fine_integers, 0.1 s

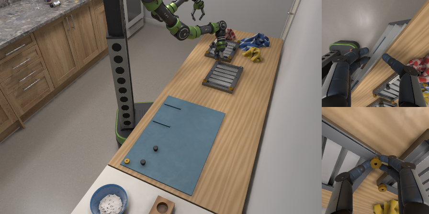R 616 -38 906, 1 2 -100, -14 99 2, 17, tips 0 -18 145, 12 17 146, -12 15 145. L 541 476 998, 0 -1 -100, 100 -4 0, 30, tips 0 24 145, 12 -23 146, -12 -23 147. Base. Camera 72 -1562 1904, 5 72 -69, 100 -7 0
61608,-3817,90602,-2179,31242,277,1689,0,-1809,14454,1152,1684,14554,-1151,1496,14539,54087,47621,99753,22618,21733,-41,2968,0,2397,14543,1152,-2267,14646,-1152,-2296,14655,0,0,0

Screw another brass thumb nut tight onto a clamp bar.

61469,-3808,90760,7929,30355,16,196,0,-1214,14305,1152,1301,14477,-1152,1104,14413,54113,47665,99718,22612,21728,-61,2985,0,2338,14536,1152,-2228,14640,-1151,-2306,14650,0,0,0
